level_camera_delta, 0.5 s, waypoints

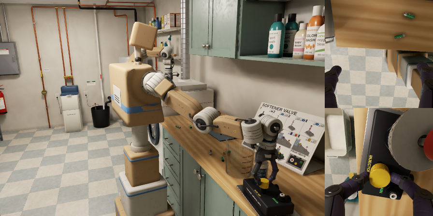R 388 537 852, -1 100 0, 96 0 29, 29, tips 0 -22 146, 0 24 146. L 43 367 1878, 0 100 0, 38 0 -92, 126, tips 0 75 146, 0 -74 147. Base. Camera 642, -1 26 97, 100 2 0

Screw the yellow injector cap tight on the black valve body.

R501500500499628500485t500518493i500475490 L500500500 B500500500
